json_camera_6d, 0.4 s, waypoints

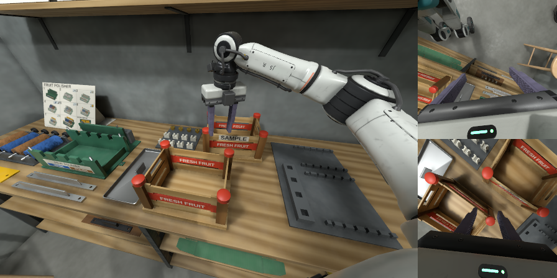R 42 -33 515, -3 75 66, 95 -18 25, 60. L -463 136 199, 0 80 60, -94 20 -27, 128. Base. Camera 525, 0 -80 -60
{"right": {"position": [0.042, -0.033, 0.515], "rotation": [-0.308, -0.631, 0.712, 0.951, -0.184, 0.248], "gripper": 0.060}, "left": {"position": [-0.463, 0.136, 0.199], "rotation": [0.337, 0.565, -0.753, -0.941, 0.204, -0.269], "gripper": 0.128}, "base": [0.000, 0.000, 0.000]}

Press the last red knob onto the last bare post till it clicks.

{"right": {"position": [0.132, -0.037, 0.508], "rotation": [-0.309, -0.582, 0.752, 0.951, -0.185, 0.248], "gripper": 0.060}, "left": {"position": [-0.463, 0.136, 0.199], "rotation": [0.337, 0.565, -0.753, -0.941, 0.203, -0.270], "gripper": 0.128}, "base": [0.000, 0.000, 0.000]}
